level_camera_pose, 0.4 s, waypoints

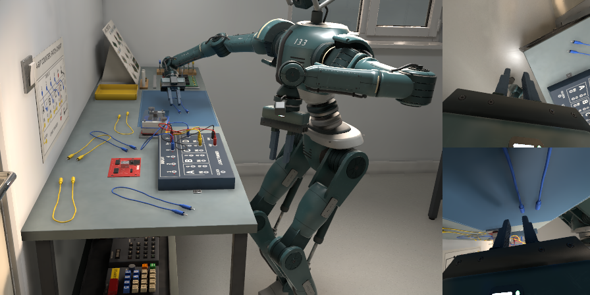R -188 585 2049, 18 69 -70, 96 2 26, 26. L 164 443 1093, -8 99 -13, -84 1 55, 26. Base. Camera 628, 1 36 93, 100 -4 0
R453646762518569430596502526026 L541611523492599487416501555026 B500500500

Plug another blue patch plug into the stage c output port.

R454647763519569430596502527026
